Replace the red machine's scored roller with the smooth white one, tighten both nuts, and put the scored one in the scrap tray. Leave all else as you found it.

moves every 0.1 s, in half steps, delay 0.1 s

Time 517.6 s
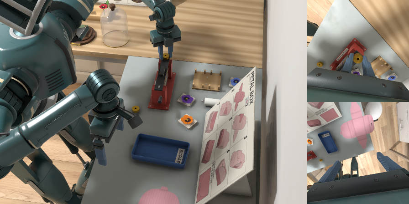C547 R468736438501600500468500405110e404706407 L507798596500600500595500532030e459738654

L500500500500594500500
L500500500500618500500
L500500500500622500500
L500500500500624500500
L500500500502624501500
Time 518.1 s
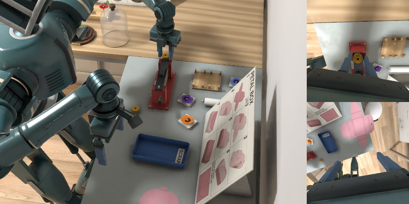C547 R468736438501600500468500405110e404706407 L507798596500600500580500440034e459739654

L500500500502624501500
L500500500500624500500
L500500500500624500500
L500500500500624500500
L500500500502624501500
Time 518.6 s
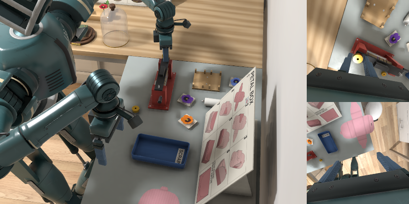C547 R468736438501600500468500405110e404706407 L507798596500600500482500402034e459739654

L500500500502624501500
L500500500501624498500
L500500500500624500500
L500500500502622501500
Re502500501 L500502500502624501500e503494499
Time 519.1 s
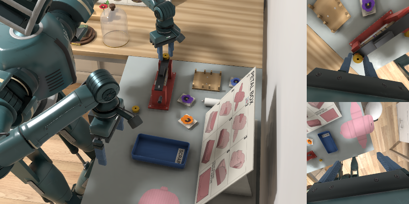C547 R468736438501600500468500405110e404706407 L507798596500600500404500473034e459739654

L500502500500622500500
L500498500500624500500
L500500500502624501500
L500500500501624498500
L500502500500624500500
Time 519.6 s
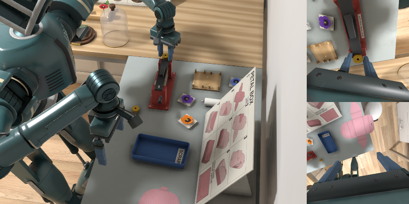C547 R468736438501600500468500405110e404707407 L507798596500600500432500573034e459739654

L500500500500624500500
L500500500502624501500
L500500500502624501500
L500500500500622500500
L500500500500614500489
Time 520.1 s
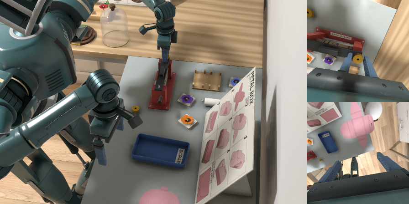C547 R468736438501600500468500405110e404707407 L507798596500600500535500594034e459739653

L500500500500576500500
L500500500500524500500
L500500500500456500500
L500500500500406500500
L500500500498380499500
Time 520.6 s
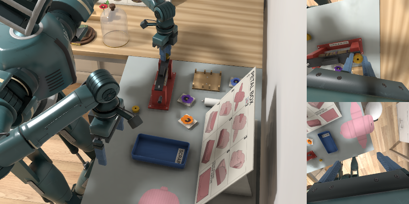C547 R468736438501600500468500405110e404707407 L507798596500600500536500593026e459739654

L500500500498376499500
L500500500498374499500
L500500500500374500500e502494501
L500500500500376500500
L500500500498376499500
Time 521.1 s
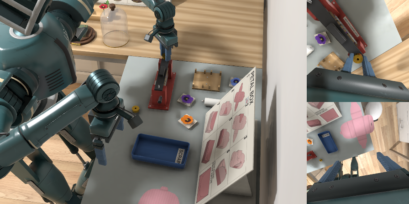C547 R468736438501600500468500405110e404706407 L507798596500600500432500574026e459738654

L500500500498376499500
L500500500498376499500
L500500500498376499500
L500500500498376499500
L500500500498376499500
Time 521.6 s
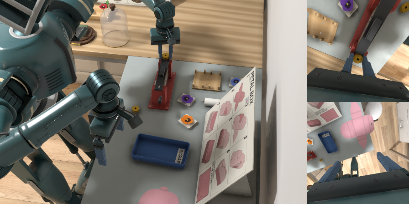C547 R468736438501600500468500405110e404706407 L507798596500600500404500472026e459739654

L500500500500378500500
L500500500500376500500
L500500500498376499500
L500500500498374499500
L500500500498376499500
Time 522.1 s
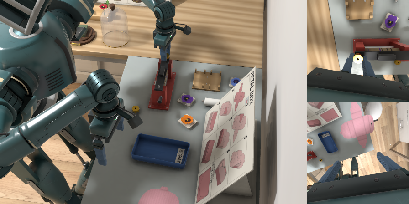C547 R468736438501600500468500405110e404706407 L507798596500600500481500402026e459739654

L500500500498376499500
Re499500502 L500500500498374499500e502494501
L500500500498374499500
L500500500498374499500
L500500500498374499500
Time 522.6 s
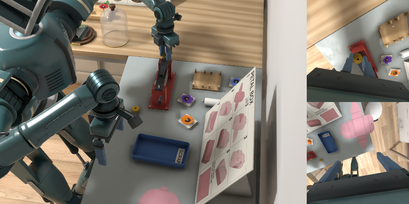C547 R468736438501600500468500405110e403706407 L507798596500600500580500440026e459739654

L500500500498378499500
L500500500498376499500
L500500500498384499500
L500500500498424499500
hold
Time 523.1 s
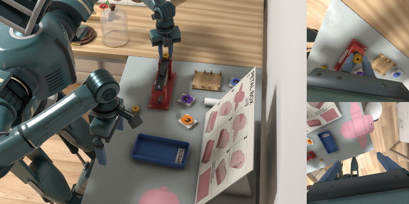C547 R468736438501600500468500405110e403706407 L507798596500600500595500533026e459739654

L500500500500496500500
hold
hold
L500500500500550500508
L500500500500598500500
L500500500500622500500
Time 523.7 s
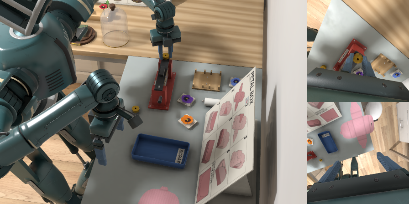C547 R468736438501600500468500405110e403706407 L507798596500600500600500502034e459739654

L500498500500624500500
L500500500502626501500
L500500500502626501500
L501500498500624500500
L500500500500626500500
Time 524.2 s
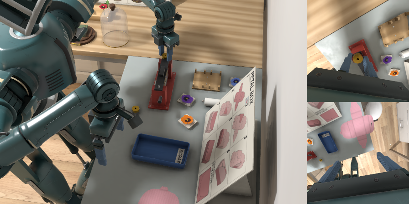C547 R468736438501600500468500405110e403706407 L507798596500600500546500411034e459739654

L500500500500624500500e501494503
L500500500502626501500
L500498500501624498500
L500502500500626500500
L500500500502626501500
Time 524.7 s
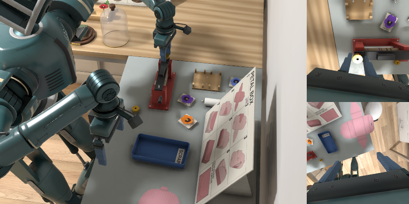C547 R468736438501600500468500405110e403706407 L507798596500600500441500419034e459739654

L500500500502624501500
L500500500500622500500
L500500500500624500500
L500500500503624499500
L500500500503624499500
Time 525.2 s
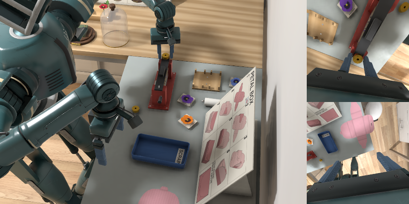C547 R468736438501600500468500405110e403706407 L507798596500600500402500517034e459739654

L500500500500626500500
L500500500500624500500
L500500500502624501500
Re500502500 L500500500502626501500e503494499
L500500500502624501500
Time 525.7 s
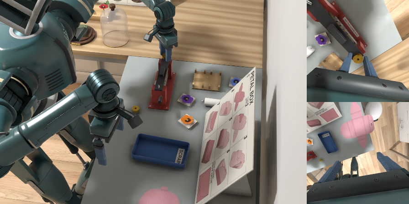C547 R468736438501600500468500405110e403706407 L507798596500600500473500596034e459739653

L502498501500614500488
L500500500500576500500
L500500500500522500500
L498500499500456500500
L498500499498404499500
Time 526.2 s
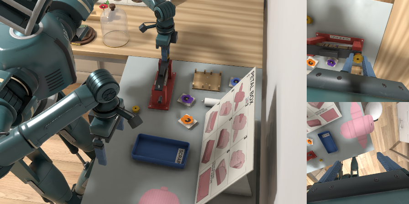C547 R468736438501600500468500405110e403706407 L507798596500600500514500599027e459739654

L498500499498382499500
L498500499500376500500
L500500500499376502500
L500500500498374499500
L500500500498374499500
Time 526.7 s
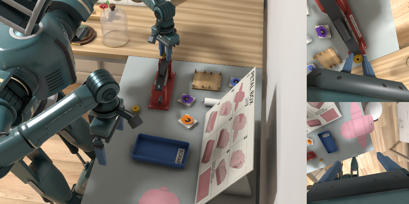C547 R468736438501600500468500405110e403706407 L507798596500600500419500559026e459739654

L500500500498376499500
L500500500498376499500
L500500500498376499500
L500500500498376499500
L500500500500376500500
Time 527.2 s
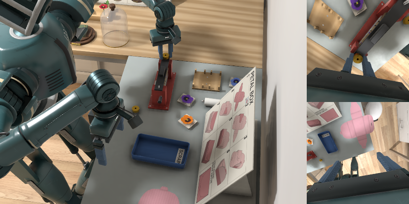C547 R468736438501600500468500405110e403706407 L507798596500600500412500453026e459739654

Re502500501 L500500500500376500500e500494500
L500500500498376499500
L500500500498374499500
L500500500498376499500
L500500500498376499500
